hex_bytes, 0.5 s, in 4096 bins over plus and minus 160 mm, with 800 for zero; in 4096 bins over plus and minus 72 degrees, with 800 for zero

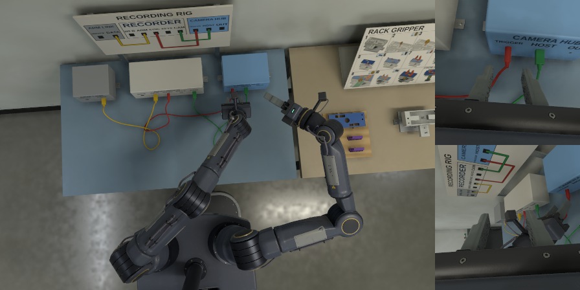R 177 1061 278, -74 35 57, 44 90 1, 50. L 65 1287 330, -4 77 63, 100 0 7, 39. Base. Camera 1378, 0 99 11, 100 0 0

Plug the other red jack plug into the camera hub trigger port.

84688D6DD8008008008C372D8055138008008008B2800800800
